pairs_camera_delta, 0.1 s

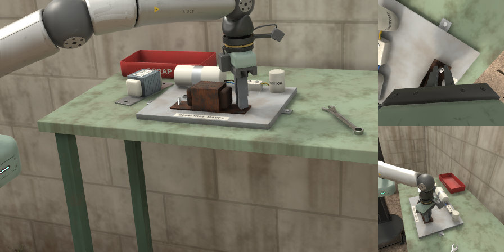R 119 -57 1405, 8 93 36, 19 35 -92, 14. Camera 1388, -8 -93 -37

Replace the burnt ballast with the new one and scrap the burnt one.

position x=+0 y=+0 z=+0 grip=+14
